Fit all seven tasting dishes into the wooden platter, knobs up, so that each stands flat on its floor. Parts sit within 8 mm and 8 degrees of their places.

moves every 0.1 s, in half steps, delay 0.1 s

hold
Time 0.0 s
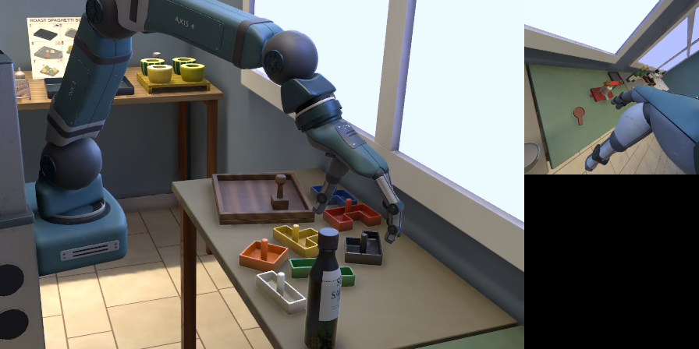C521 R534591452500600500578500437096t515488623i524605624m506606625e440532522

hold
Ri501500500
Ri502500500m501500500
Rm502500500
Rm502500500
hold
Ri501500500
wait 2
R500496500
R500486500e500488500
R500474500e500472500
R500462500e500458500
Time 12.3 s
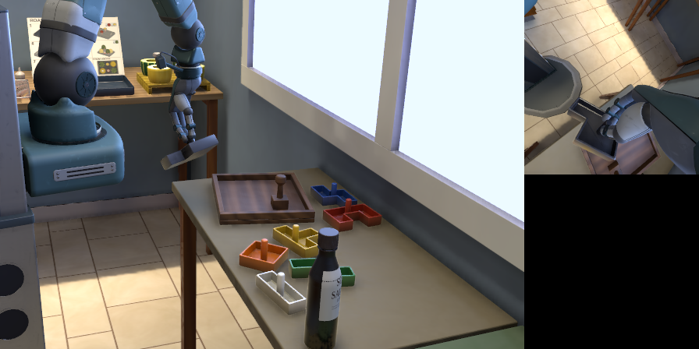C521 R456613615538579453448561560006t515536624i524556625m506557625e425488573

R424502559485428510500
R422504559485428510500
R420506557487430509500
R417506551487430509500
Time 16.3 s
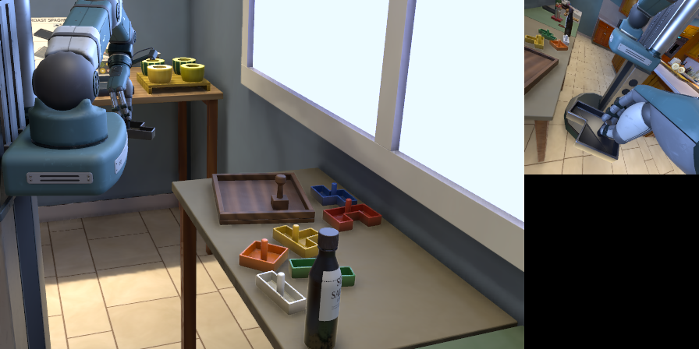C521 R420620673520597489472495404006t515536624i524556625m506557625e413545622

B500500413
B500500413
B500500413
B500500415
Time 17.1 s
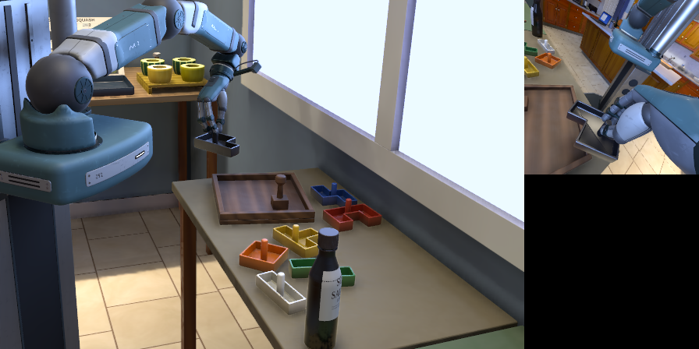C521 R480620647513597481431495428006t515536624i524556625m506557625e450545605

B500500436
B500500443
B500500450
B500500458
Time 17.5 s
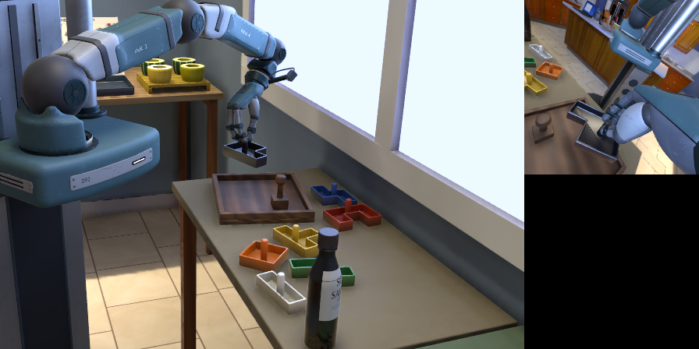C521 R495620633510597480421495439006t515536624i524556625m506557625e458545597

R496498502t502511497m500494498 B500500466
B500500475
B500500484
R498498502 B500500492
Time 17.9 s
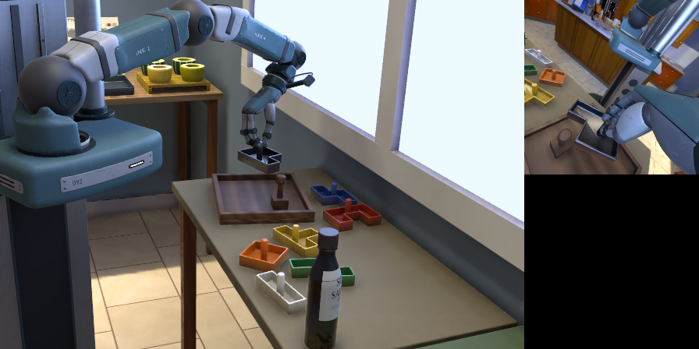C521 R504620624508597479415495447006t515536624i524556626m507557626e464545590

B496500493
B487500485
B475501471
R498498500 B463501457
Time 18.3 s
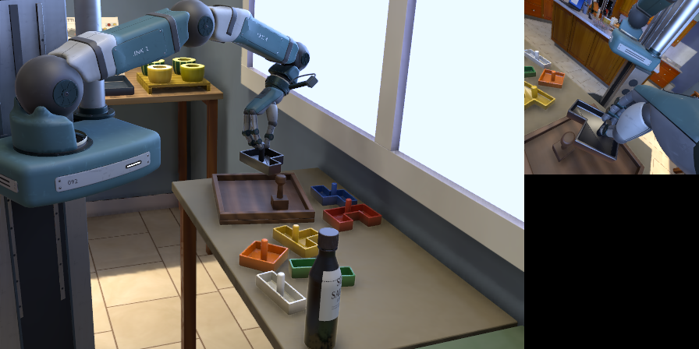C521 R504620623507597479414495450006t515536624i524556626m507557626e463545590

B454502446
B446503437
R500498498 B439504429
B434504424
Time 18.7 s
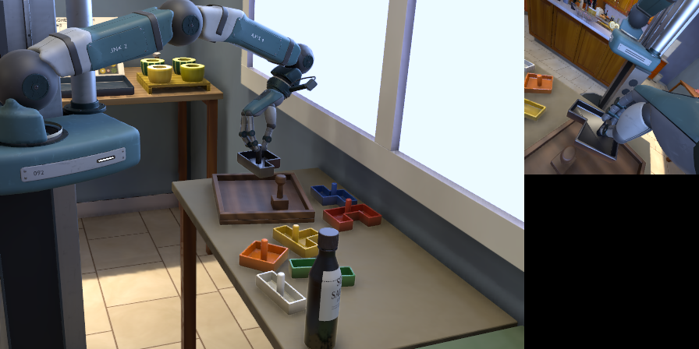C521 R502620618504597478407495464006t515536624i524556626m507557626e457545592

B432505421
B432505420
B433505422
B437504428
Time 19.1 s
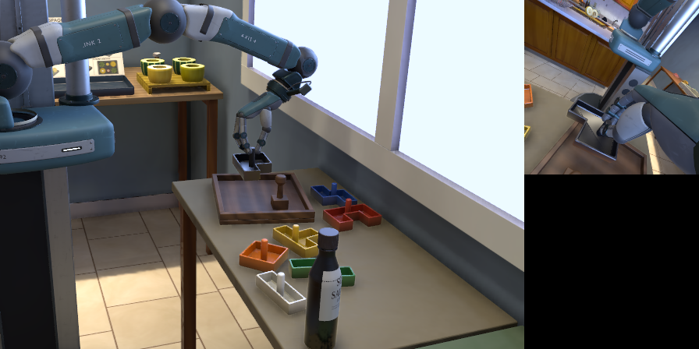C521 R497620611498597478401495489006t516536624i524556626m507557626e447545598

B443504435
B450503443
B460502453
B470502466
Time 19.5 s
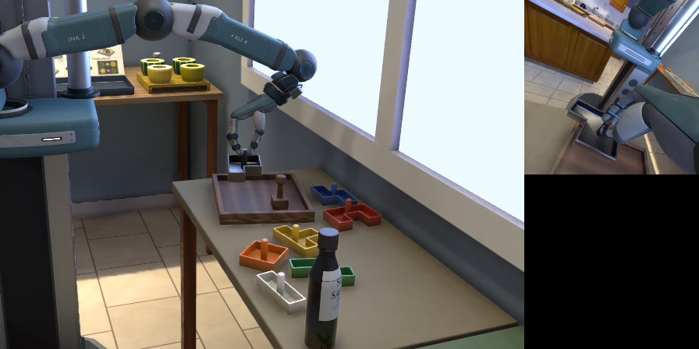C521 R493620609494597478400495505006t516536624i524556626m507557626e442545603

R500498502 B481501479
B492501492
R498500504
hold
